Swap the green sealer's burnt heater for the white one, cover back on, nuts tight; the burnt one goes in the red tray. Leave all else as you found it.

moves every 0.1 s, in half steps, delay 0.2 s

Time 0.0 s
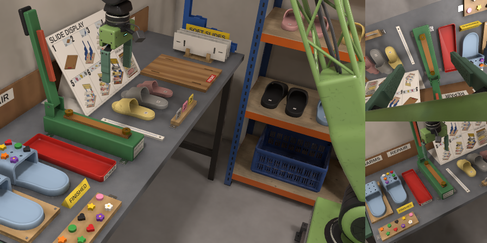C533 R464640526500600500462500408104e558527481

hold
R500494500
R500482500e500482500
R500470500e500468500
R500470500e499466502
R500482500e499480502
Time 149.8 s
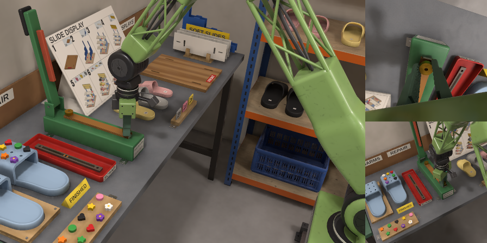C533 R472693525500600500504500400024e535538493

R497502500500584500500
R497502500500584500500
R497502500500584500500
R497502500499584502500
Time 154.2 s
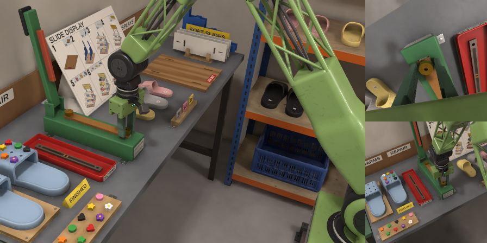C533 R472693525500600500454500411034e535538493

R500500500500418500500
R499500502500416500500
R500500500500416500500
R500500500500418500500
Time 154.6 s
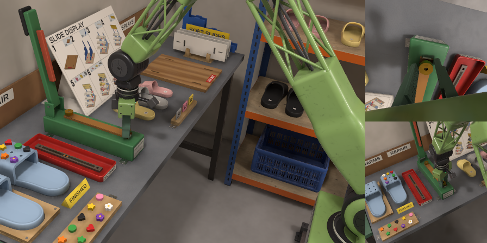C533 R472693525500600500514500401034e535538494

R500500500500418500500
R500500500500418500500
R500500500500416500500
R500502500500416500500
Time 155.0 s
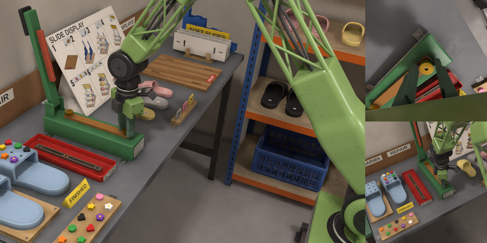C533 R472694525500600500569500427034e535538494

R500500500500422500483
R500498500500474500500
R500500500500538500500
R500502500500574500500
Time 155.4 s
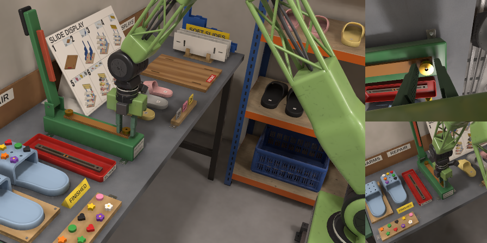C533 R472694525500600500598500480034e535538494

R499500502500582500500
R499500502500584500500
R499500502500584500500
R499500502500584500490
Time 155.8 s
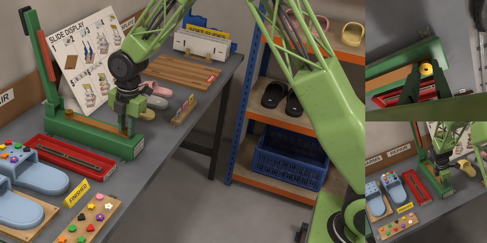C533 R472693525500600500582500442024e535538494

R499500502500584500500
R499500502500584500500
R499500502500584500500
R499500502500584500500
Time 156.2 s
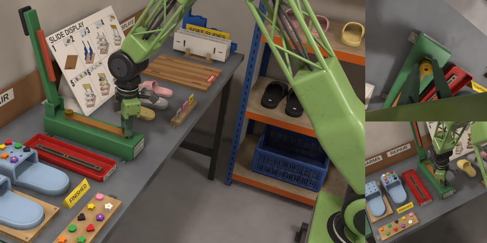C533 R472694525500600500533500406024e535538494

R499500502500584500500
R499500502500584500500
R499500502500584500500
R499500502500584500500
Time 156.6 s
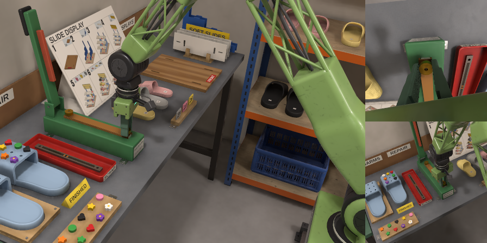C533 R472694525500600500472500404024e535538494

R499500502500584500500
R499500502500584500500
R499500502500584500500
R499500502500584500500
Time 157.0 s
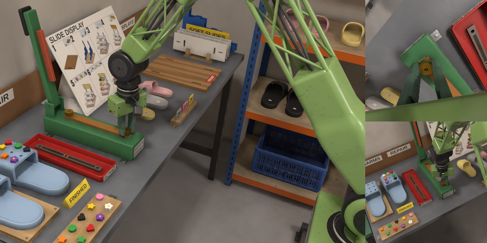C533 R472694525500600500417500444024e535538494

R499500502500584500500
R499500502500584500500
R500500500500584500500
R500500500500584500500
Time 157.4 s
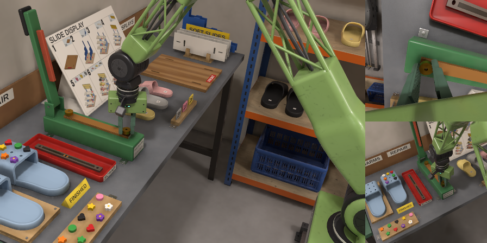C533 R472694525500600500400500495024e535538494

R500500500500584500500
R499500502500582500500
R499500502500582500500
R499500502500582500500
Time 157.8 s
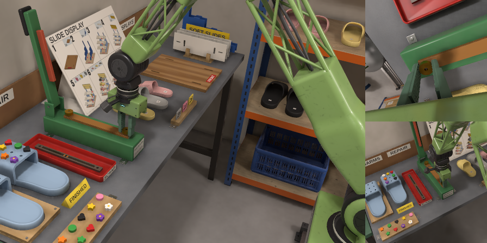C533 R472694525500600500416500554024e535538493

R500500500500584500500
R500500500500584500500
R500500500499582502500
R499500502499582502500
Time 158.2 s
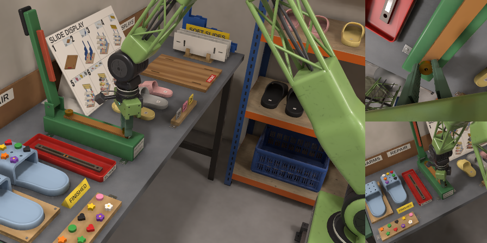C533 R472694525500600500463500593024e535538493

R499500502500562500500
R500500500500530500500
hold
hold
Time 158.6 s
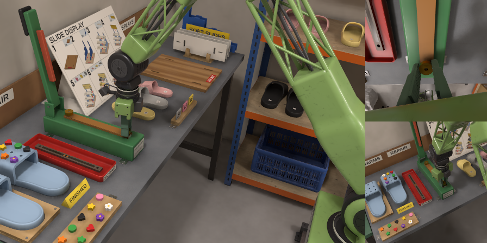C533 R472694525500600500517500598024e535538493

R500500500500464500510
R500500500500430500500
R500500500500418500500
R500500500500418500500
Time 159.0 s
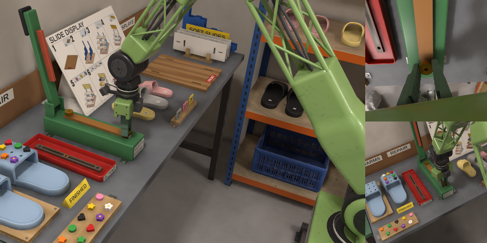C533 R472694525500600500511500599024e535538493

R500500500500416500500
R500500500500416500500
R500500500500418500500
R500500500500418500500
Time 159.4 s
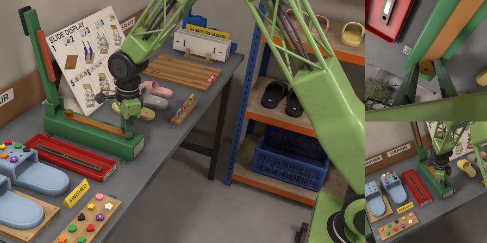C533 R472694525500600500445500583034e535538494

R500500500500416500500
R500500500500416500500
R500500500500418500500
R500500500500418500500
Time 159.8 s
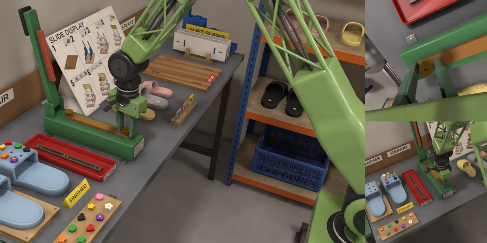C533 R472694525500600500407500536034e535538494

R500500500500418500500
R499500502500416500500
R499500502500416500500
R500500500500418500500
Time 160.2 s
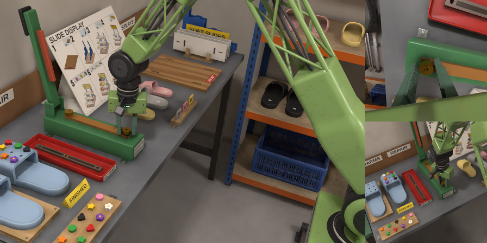C533 R472694525500600500403500476034e535538494

R501500498500418500500
R500500500501416498500
R500500500501416498500
R500500500500418500500
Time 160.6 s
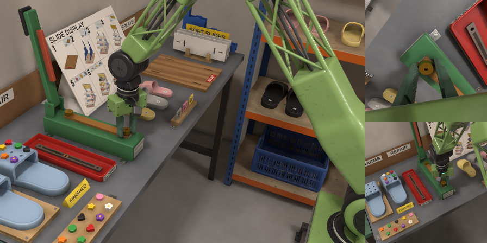C533 R472694525500600500435500424034e535538494

R500500500500418500500
R500500500500418500500
R498500499500418500500
R500500500500416500500
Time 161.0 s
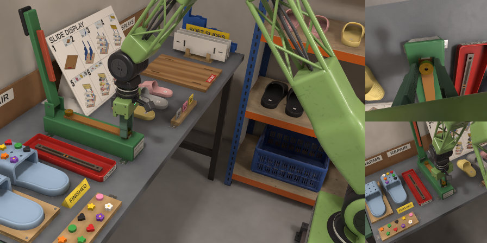C533 R472694525500600500483500401034e535538494

R500500500500416500500
R500500500500418500500
R500500500500418500500
R500500500500416500500
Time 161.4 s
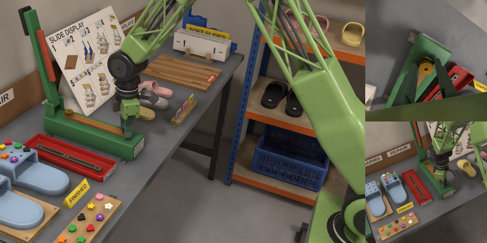C533 R472694525500600500544500410034e535538494

R500500500500416500500
R500500500500418500500
R500500500500422500483
R500500500500472500500
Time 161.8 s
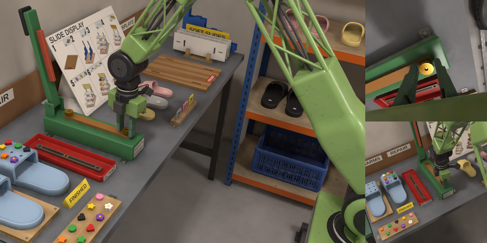C533 R472694525500600500588500452034e535538494

R500500500500538500500
R499500502500574500500
R499500502500584500500
R499500502500586500500
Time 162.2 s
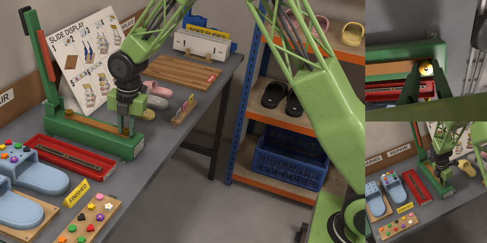C533 R472694525500600500593500463025e535539494

R500500500500584500490
R500500500500584500500
R500500500500584500500
R499500502500584500500
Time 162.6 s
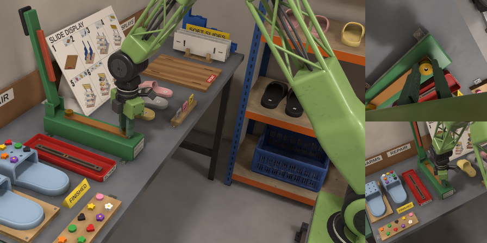C533 R472694525500600500560500420024e535538494

R499500502500584500500
R500500500500584500500
R500500500500582500500
R500500500500582500500
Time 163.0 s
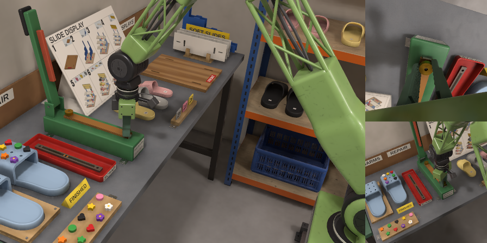C533 R472694525500600500502500400024e535539494

R500500500500584500500
R500500500500584500500
R500500500500582500500
R500500500500582500500
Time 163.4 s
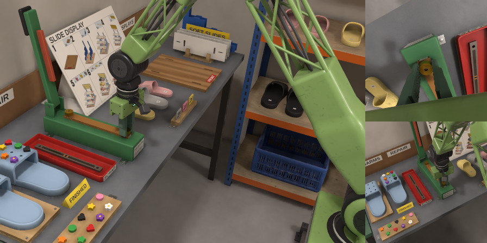C533 R472694525500600500444500417024e535538494

R500500500500584500500
R500500500500584500500
R500500500500582500500
R500500500500582500500
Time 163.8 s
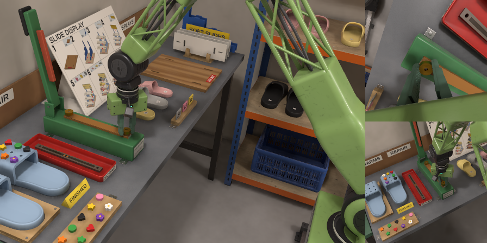C533 R472694525500600500406500465024e535538494

R500500500500584500500
R500500500500584500500
R500500500500582500500
R500500500500582500500
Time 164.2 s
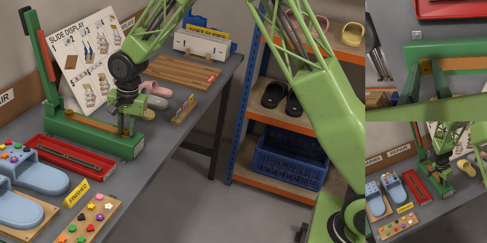C533 R472694525500600500403500526024e535538494

R500500500500584500500
R500500500500584500500
R500500500500582500500
R500500500500582500500
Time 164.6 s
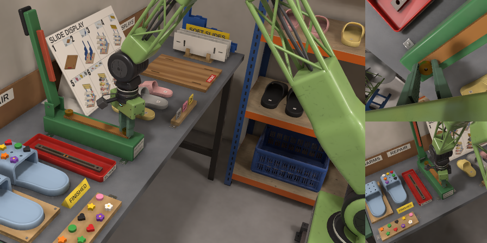C533 R472694525500600500436500577024e535539494

R500500500500584500500
R499500502500584500500
R499500502500562500500
R499500502500528500500
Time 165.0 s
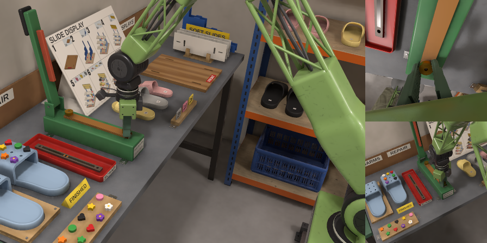C533 R472694525500600500493500600024e535539494

hold
hold
R498500499500466500510
R500500500500430500500
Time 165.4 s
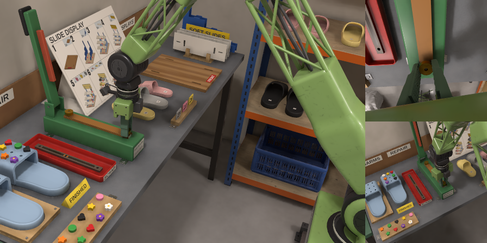C533 R472694525500600500521500598024e535539494

R500500500500416500500
R500500500500416500500
R500500500500418500500
R500500500500418500500
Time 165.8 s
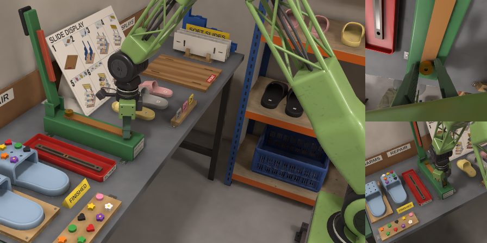C533 R472694525500600500473500596034e535539494

R500500500500416500500
R500500500500416500500
R500500500500418500500
R500500500500418500500
